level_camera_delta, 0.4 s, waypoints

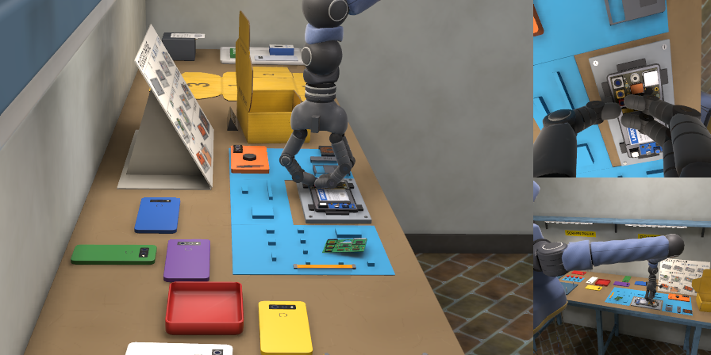R 116 599 1675, 0 100 -1, 97 -1 -23, 1, tips 0 -13 159, 15 12 160, -15 9 159. Base. Camera 622, 1 33 94, 100 -3 0

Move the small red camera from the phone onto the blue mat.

R500494500500500500499t500503498i500497499m500499499 B500500500
